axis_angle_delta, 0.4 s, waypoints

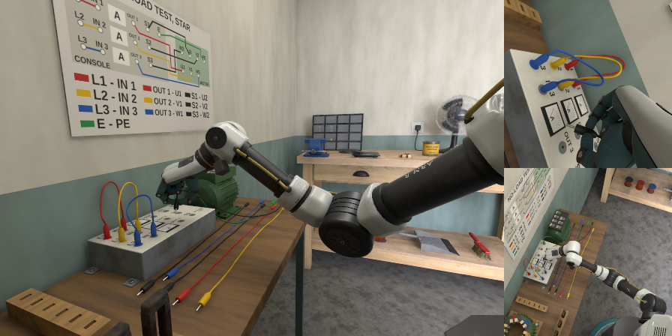R 636 -419 111, 30 -23 -92, 88 45 18, 0, tips 18 36 106, 19 56 108, 7 45 63, -10 43 56, -22 42 51. Base. Camera 291 123 306, 25 -95 -17, -97 -25 -2

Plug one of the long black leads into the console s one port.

position: 4.8 -4.2 0.5; rotation: -0.76 -0.29 0.58 18.6; thumb: 0.2 1.9 -1.2; index: 0.4 -1.8 -1.2; middle: 0.0 0.0 0.0; ring: 0.0 0.0 0.0; little: 0.1 -0.1 0.0
base: 0.0 0.0 0.0
